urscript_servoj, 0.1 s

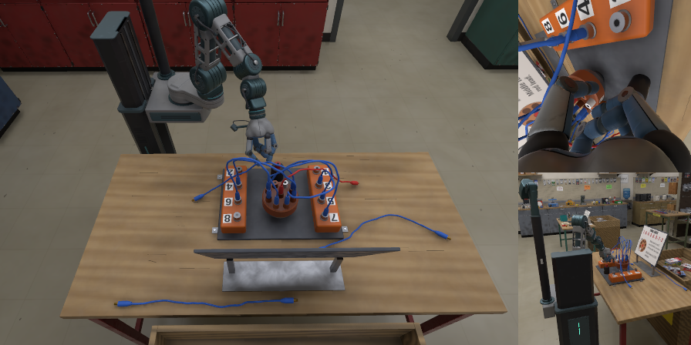R joints 34 6 3 137 19 11 -82, 423 -416 153, 15 -54 -83, 84 51 -18, 25, tips 0 -26 157, -15 0 130, 0 18 158, 23 0 97. Torso joints 571. Base. Camera 399 -1142 990, 0 62 -78, 100 0 0
servoj([0.5849, 0.1018, 0.0527, 2.3872, 0.3323, 0.1840, -1.4312])
rq_move(215)
set_thumb([0.000, -0.026, 0.157])
set_index([-0.015, 0.000, 0.130])
set_middle([0.000, 0.018, 0.158])
set_ring([0.023, 0.000, 0.097])
set_torso([0.571])
set_base([0.000, 0.000, 0.0000])

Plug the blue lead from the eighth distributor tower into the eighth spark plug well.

servoj([0.7501, 0.0823, -0.0124, 2.3790, 0.1791, 0.3852, -1.7219])
set_index([-0.017, 0.000, 0.127])
set_middle([0.000, 0.018, 0.157])
set_ring([0.023, 0.000, 0.099])
set_base([0.000, 0.000, 0.0001])
